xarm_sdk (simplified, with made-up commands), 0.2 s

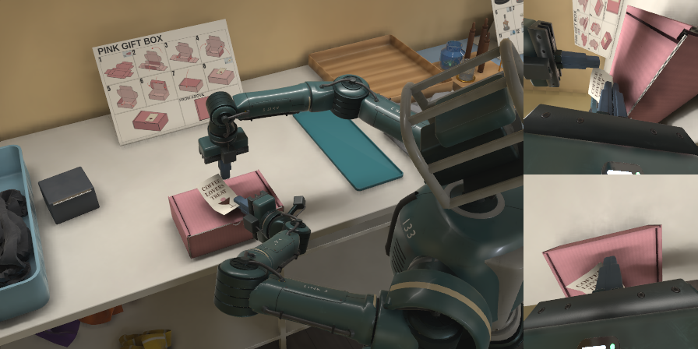R 609 -159 907, 9 -9 -99, -69 -73 0, 0. L 544 -102 879, 87 -47 -17, -13 12 -98, 0. Base. Camera 40 828 1823, 33 -70 -63, -92 -39 -4
right.set_servo_cartesian([608.7, -159.4, 906.6, 179.9, -7.2, -43.5])
right.set_gripper_position(0)
left.set_servo_cartesian([543.9, -102.3, 878.5, -99.6, 2.5, -119.1])
left.set_gripper_position(1)
base.move(0.0, 0.0, 0.0)

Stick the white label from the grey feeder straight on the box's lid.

right.set_servo_cartesian([608.6, -159.5, 906.4, 179.9, -7.2, -43.5])
right.set_gripper_position(3)
left.set_servo_cartesian([543.0, -101.8, 872.5, -99.7, 2.5, -119.1])
left.set_gripper_position(0)
base.move(0.1, 0.1, 0.0)
